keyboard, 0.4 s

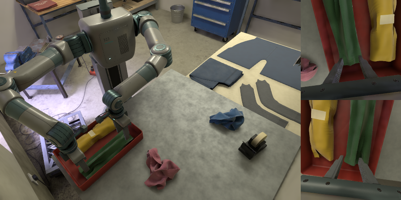R -358 838 383, 0 100 0, 72 0 -70, 54. L -185 838 547, 0 100 1, -72 0 70, 54. Base. Camera 887, -4 73 68, 100 5 0

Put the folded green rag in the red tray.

R> r43 L> r43 s1
